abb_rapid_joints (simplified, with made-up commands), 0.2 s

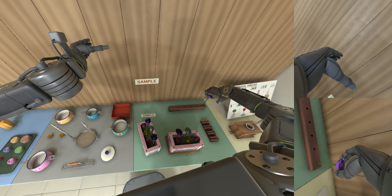R joints 41 72 -61 57 101 -24 -57, 522 -633 155, 15 -42 -90, 94 35 -1, 30, tips 13 17 104, 20 59 106, 5 60 105, -9 34 54, -18 33 49. L joints 88 45 -72 132 15 -78 165, 539 61 591, 67 -74 -4, -74 -67 1, 81, tips 13 10 103, 18 -89 104, 3 -90 105, -11 -90 102, -24 -88 86. Torso joints 857. Base. Camera 130 -21 725, 65 -16 -74, -25 -97 0
T_ROB_R: MoveAbsJ [41.4,71.7,-61.3,57.2,101.3,-24.2,-57.4], v10, fine, tool0;
T_ROB_R: g_MoveTo 29.9;
T_ROB_R: Set_thumb [13.0,17.3,104.2];
T_ROB_R: Set_index [20.1,59.5,105.5];
T_ROB_R: Set_middle [5.3,60.0,105.4];
T_ROB_R: Set_ring [-8.7,34.0,54.2];
T_ROB_R: Set_little [-17.5,32.7,49.1];
T_ROB_L: MoveAbsJ [88.0,45.4,-72.3,132.2,14.6,-77.8,165.4], v10, fine, tool0;
T_ROB_L: g_MoveTo 80.6;
T_ROB_L: Set_thumb [12.7,10.3,103.3];
T_ROB_L: Set_index [17.7,-89.0,104.3];
T_ROB_L: Set_middle [3.4,-89.5,105.3];
T_ROB_L: Set_ring [-10.5,-90.1,102.1];
T_ROB_L: Set_little [-23.6,-87.9,85.7];
Set_torso [856.6];
Set_base [0.0,0.0,0.0];

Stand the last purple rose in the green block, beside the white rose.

T_ROB_R: MoveAbsJ [42.1,72.7,-61.6,58.5,100.0,-24.9,-55.7], v30, fine, tool0;
T_ROB_R: g_MoveTo 27.3;
T_ROB_R: Set_thumb [12.8,19.3,103.9];
T_ROB_R: Set_index [19.3,59.1,105.8];
T_ROB_R: Set_middle [5.3,58.4,104.6];
T_ROB_R: Set_ring [-8.8,34.1,54.1];
T_ROB_R: Set_little [-17.8,32.6,49.0];
Set_base [0.0,-0.1,0.0];
